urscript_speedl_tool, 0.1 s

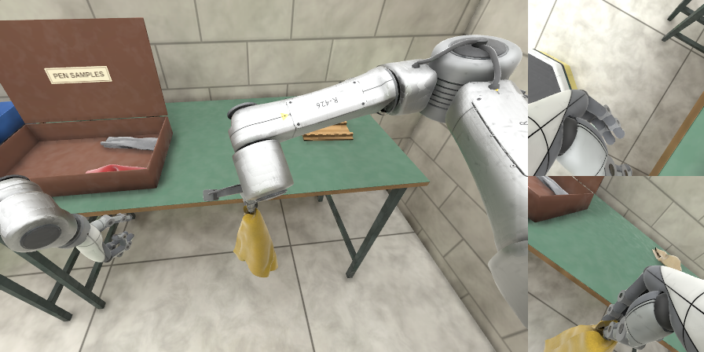R -30 440 362, 0 100 1, -13 -1 99, 0, tips 17 44 135, 26 58 137, 8 53 136, -11 47 60. L -362 520 350, 26 50 83, 15 -87 48, 35, tips 14 -25 134, 26 -76 136, 7 -76 135, -11 -43 71. Base. Camera 1361, 0 69 73, 100 0 0

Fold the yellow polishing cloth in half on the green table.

speedl(in_tool([-0.002, 0.000, -0.081, 0.00, 0.00, 0.00]), a=5) # right
rq_move(255) # right
set_thumb([0.000, 0.000, 0.000]) # right
set_index([0.000, 0.000, 0.000]) # right
set_middle([0.000, 0.000, 0.000]) # right
set_ring([0.000, 0.000, 0.000]) # right
speedl(in_tool([0.006, 0.073, -0.034, 0.00, 0.00, 0.00]), a=5) # left
rq_move(169) # left
set_thumb([0.000, 0.000, 0.000]) # left
set_index([0.000, 0.000, 0.000]) # left
set_middle([0.000, 0.000, 0.000]) # left
set_ring([0.000, 0.000, 0.000]) # left
set_base([0.000, 0.000, 0.00])
